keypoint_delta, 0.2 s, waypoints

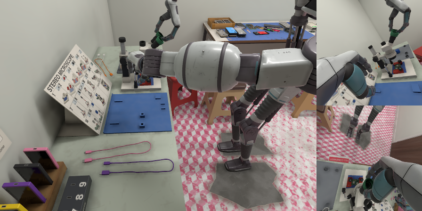R 11 382 1047, -66 75 0, 66 58 -48, 34, tips 21 31 153, 33 86 154, 8 86 154. L -99 453 738, -23 91 36, 48 42 -77, 47, tips 21 -24 153, 34 -92 155, 9 -92 154. Base. Camera 1478, 0 65 76, 100 1 0

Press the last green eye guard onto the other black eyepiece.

R501504501508506493489489507t503530490i498484496m500485495 L500500500t500500500i500499500 B500500500
